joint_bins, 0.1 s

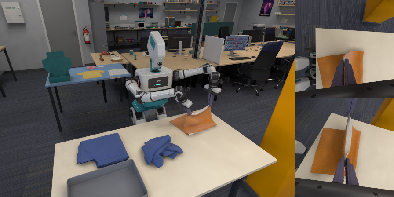R joints 88 6 -64 57 -82 90 -48, 539 75 920, -9 51 -85, 98 18 0, 6. L joints 121 51 -110 89 -72 96 -44, 487 319 917, 0 1 -100, 98 20 0, 4. Torso joints 214. Base. Camera 1463 -677 1635, -82 35 -46, 39 92 1

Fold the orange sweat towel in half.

125 132 128 134 130 130 121 15 128 131 128 137 128 126 135 0 128 128 128 128
